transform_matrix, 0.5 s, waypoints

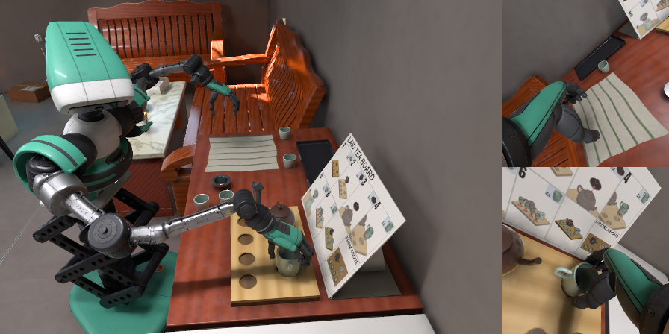R 749 -200 74, 1 3 -100, 99 10 2, 72, tips 15 3 125, 22 90 126, 4 90 126, -12 90 122, -27 89 109. L 395 390 212, 0 0 -100, -97 -23 0, 74, tips 15 -2 124, 21 -91 125, 3 -91 125, -12 -92 122, -27 -91 108. Base. Camera 833 -862 803, -22 81 -55, 97 23 -4
right matrix: -0.103 0.995 0.015 0.749 0.994 0.103 0.026 -0.200 0.024 0.017 -1.000 0.074; gripper: 0.072; thumb: 0.015 0.003 0.125; index: 0.022 0.090 0.126; middle: 0.004 0.090 0.126; ring: -0.012 0.090 0.122; little: -0.027 0.089 0.109
left matrix: 0.228 -0.974 0.000 0.395 -0.974 -0.228 0.004 0.390 -0.004 -0.001 -1.000 0.212; gripper: 0.074; thumb: 0.015 -0.002 0.124; index: 0.021 -0.091 0.125; middle: 0.003 -0.091 0.125; ring: -0.012 -0.092 0.122; little: -0.027 -0.091 0.108
base: 0.000 0.000 0.000

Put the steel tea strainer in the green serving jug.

right matrix: -0.129 0.992 0.008 0.726 0.991 0.129 0.022 -0.173 0.020 0.011 -1.000 0.128; gripper: 0.095; thumb: 0.015 -0.009 0.125; index: 0.021 0.102 0.126; middle: 0.004 0.103 0.126; ring: -0.012 0.102 0.122; little: -0.028 0.102 0.103
left middle: 0.004 -0.091 0.125; little: -0.028 -0.094 0.107
